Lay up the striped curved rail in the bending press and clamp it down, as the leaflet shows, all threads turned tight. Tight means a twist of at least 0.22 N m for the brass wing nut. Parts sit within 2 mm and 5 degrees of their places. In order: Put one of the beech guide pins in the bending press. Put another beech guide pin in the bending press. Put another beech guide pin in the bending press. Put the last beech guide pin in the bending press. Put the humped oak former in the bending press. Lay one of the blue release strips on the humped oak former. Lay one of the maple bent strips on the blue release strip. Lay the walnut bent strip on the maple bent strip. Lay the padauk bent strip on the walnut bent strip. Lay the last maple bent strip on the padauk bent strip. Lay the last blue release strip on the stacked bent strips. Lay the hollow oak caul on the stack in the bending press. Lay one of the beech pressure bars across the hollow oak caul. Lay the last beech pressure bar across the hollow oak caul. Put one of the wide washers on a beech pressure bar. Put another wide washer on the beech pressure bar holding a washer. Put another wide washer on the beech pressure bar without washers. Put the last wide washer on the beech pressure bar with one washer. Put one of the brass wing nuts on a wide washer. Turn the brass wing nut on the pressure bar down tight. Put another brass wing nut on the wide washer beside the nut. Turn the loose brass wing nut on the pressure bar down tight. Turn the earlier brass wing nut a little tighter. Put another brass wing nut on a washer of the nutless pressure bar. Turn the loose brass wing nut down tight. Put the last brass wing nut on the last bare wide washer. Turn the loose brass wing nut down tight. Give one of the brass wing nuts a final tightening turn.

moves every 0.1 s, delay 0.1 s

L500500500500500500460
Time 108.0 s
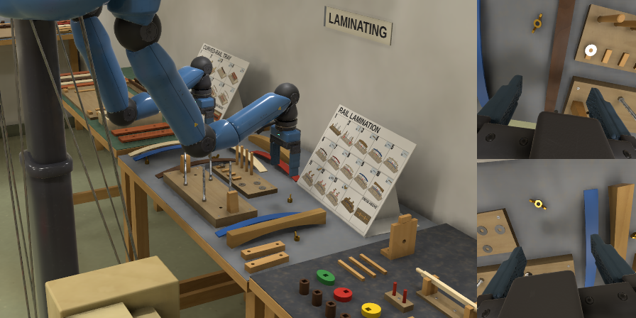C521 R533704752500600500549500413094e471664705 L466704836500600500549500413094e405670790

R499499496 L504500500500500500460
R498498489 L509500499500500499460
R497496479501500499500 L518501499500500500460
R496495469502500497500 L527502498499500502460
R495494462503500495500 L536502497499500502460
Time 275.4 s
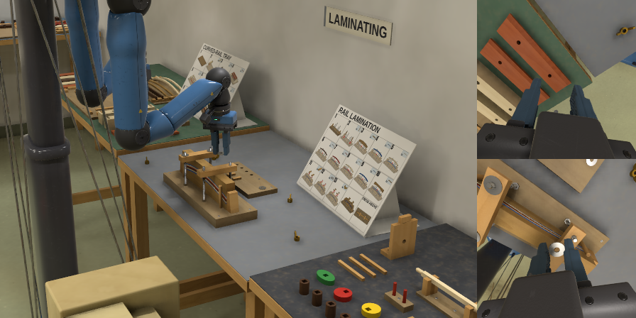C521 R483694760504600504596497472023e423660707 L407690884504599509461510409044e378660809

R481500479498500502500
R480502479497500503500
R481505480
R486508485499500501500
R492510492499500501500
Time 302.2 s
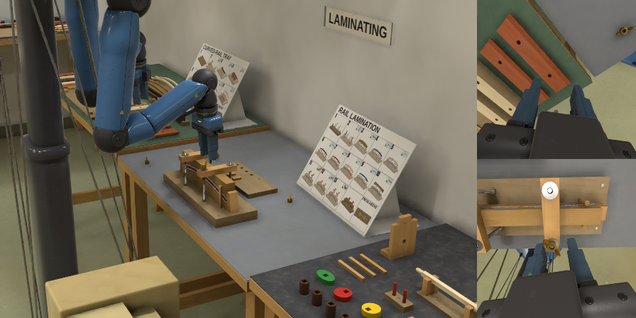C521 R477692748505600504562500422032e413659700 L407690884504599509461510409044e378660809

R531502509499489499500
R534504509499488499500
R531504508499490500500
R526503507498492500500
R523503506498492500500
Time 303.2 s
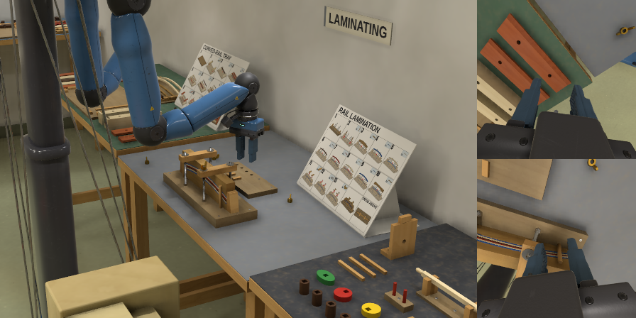C521 R506698756500600501585500448032e437660717 L407690884504599509461510409044e378660809

R539530511499487500500
R540532511500487499500
R540532511501487499500
R538531510501487499500
R534528509500488499500
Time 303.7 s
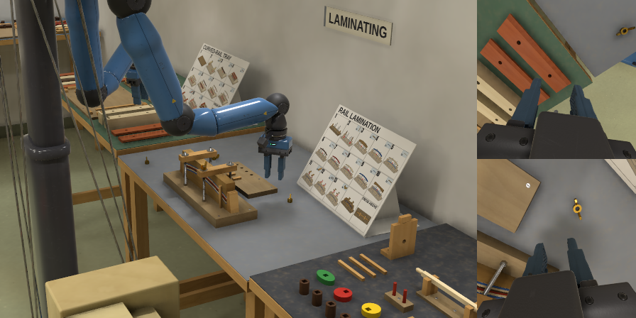C521 R528716762499600500596501471032e455655725 L407690884504599509461510409044e378660809

R527521507500491499500
R519514505500494499500
R510508503500496499500
hold
hold
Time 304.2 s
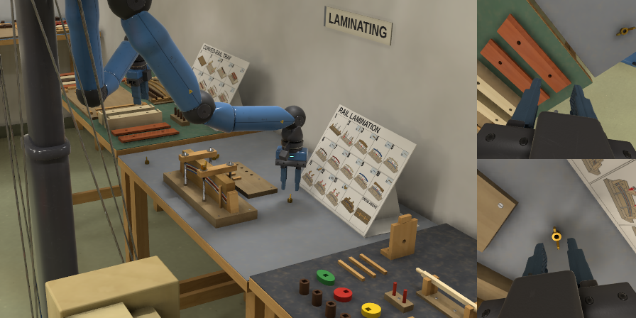C521 R540725765500600500599500484032e469648731 L407690884504600509461510409044e378660809

hold
R500500500
R500503500
R500509500
R500515500
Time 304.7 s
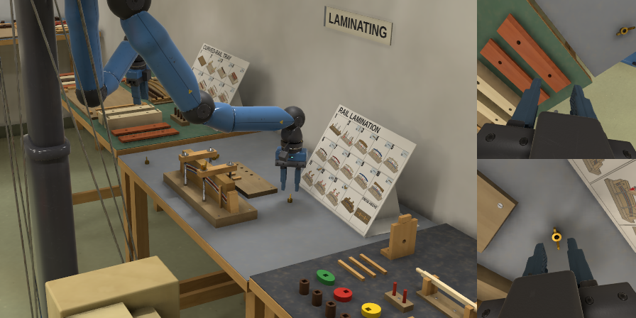C521 R539726764500600500599500484032e469648731 L407690884504599509461510409044e378660809

R500520500
R500521500
R500515500
R500508500
R500503500
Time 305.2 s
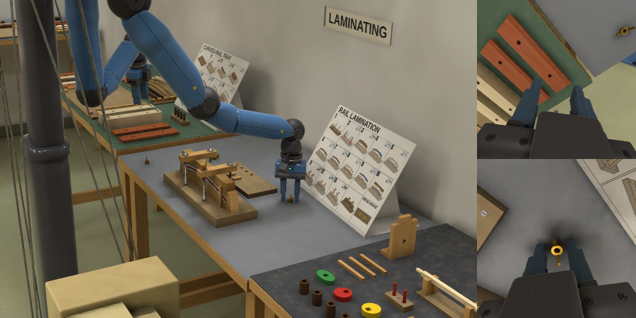C521 R539736765500600500599500484032e473645733 L407690884504599509461510409044e378660809

hold
hold
R500499500500500500468
hold
R500500500
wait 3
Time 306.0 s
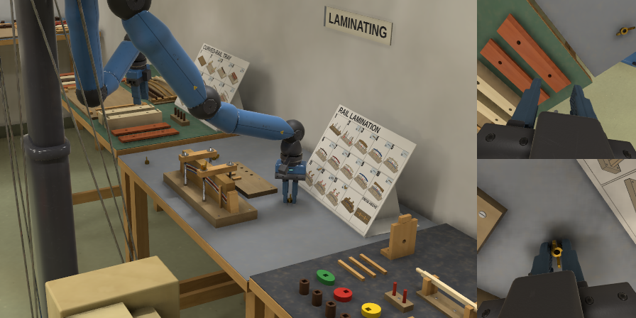C521 R539736765500600500599500484015e473645733 L407690884504599509461510409044e378660809

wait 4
R500499501
hold
hold
R500500500
hold
R500499500
R499492499
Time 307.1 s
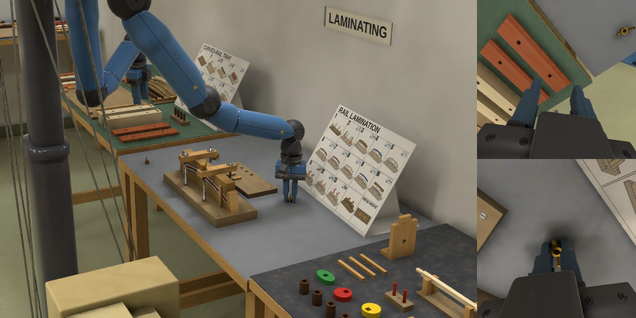C521 R539736765500600500599500484015e474645733 L407690884504599509461510409044e378660809

R496485499
R488477499
R478471497
R469468496
R463466495
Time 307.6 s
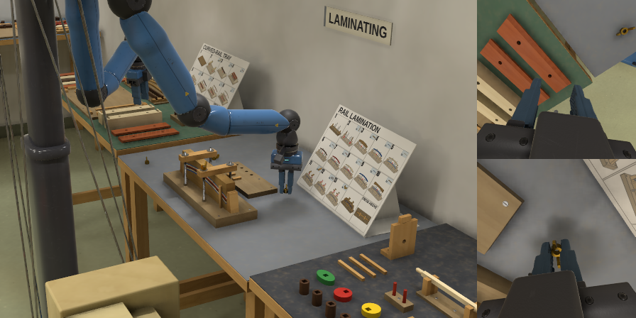C521 R533724764501600500599499484015e460653727 L407690884504600509461510409044e378660809

R461466495
R462467495
R462467495500500501500
R461466495
R461468495
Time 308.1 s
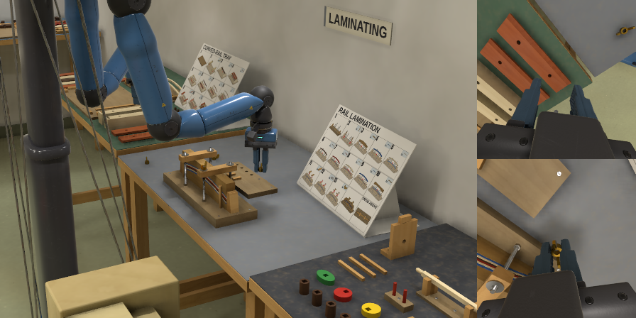C521 R514707762501600500599499484015e445658721 L407690884504600509461510409044e378660809

R462473495
R467484496
R474496497
R483505498
R490509499
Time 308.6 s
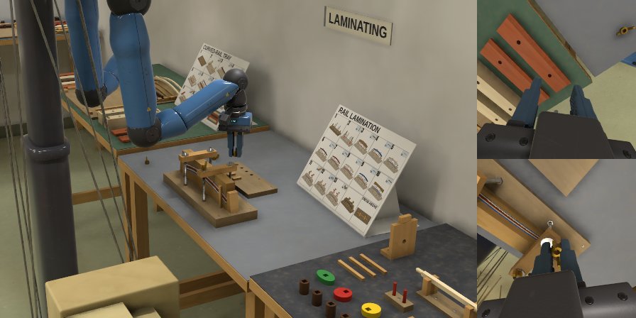C521 R495696759500600500599500484015e433660715 L407690884504599509461510409044e378660809

R496507499
hold
hold
hold
R500503500
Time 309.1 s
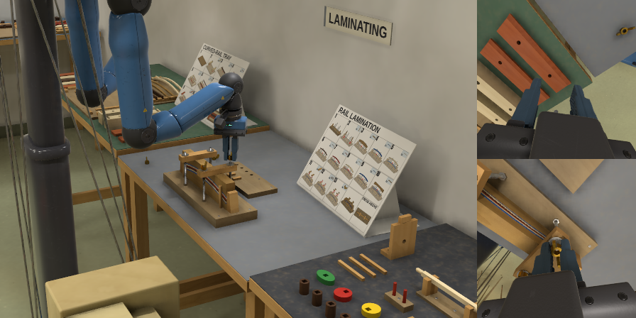C521 R492698759500600500599500484015e430660713 L407690884504599509461510409044e378660809

R500506499
R500507499
R500506500
R500503500
R500501500500504500500
